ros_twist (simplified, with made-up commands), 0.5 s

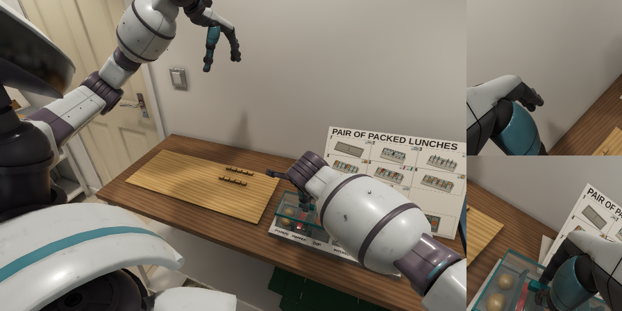R 666 -146 110, 4 0 -100, 99 17 4, 1, tips 22 43 153, 24 71 156, 9 56 78. L 720 240 487, 0 0 -100, -100 0 0, 119, tips 22 14 152, 30 -130 154, 6 -130 154. Base. Camera 88 -388 716, 59 57 -57, 66 -75 -6

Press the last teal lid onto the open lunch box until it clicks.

right_twist: {linear: {x: 0.000, y: 0.000, z: -0.026}, angular: {x: 0.00, y: -0.02, z: -0.02}}
right_gripper: {position: 0.001}
right_thumb: {thumb_x: 0.000, thumb_y: 0.000, thumb_z: 0.000}
right_index: {index_x: 0.000, index_y: 0.000, index_z: 0.000}
right_middle: {middle_x: 0.000, middle_y: 0.000, middle_z: 0.000}
left_twist: {linear: {x: 0.000, y: 0.000, z: 0.000}, angular: {x: 0.00, y: 0.00, z: 0.00}}
left_gripper: {position: 0.119}
left_thumb: {thumb_x: 0.000, thumb_y: 0.000, thumb_z: 0.000}
left_index: {index_x: 0.000, index_y: 0.000, index_z: 0.000}
left_middle: {middle_x: 0.000, middle_y: 0.000, middle_z: 0.000}
cmd_vel: {linear: {x: 0.000, y: 0.000}, angular: {z: 0.000}}
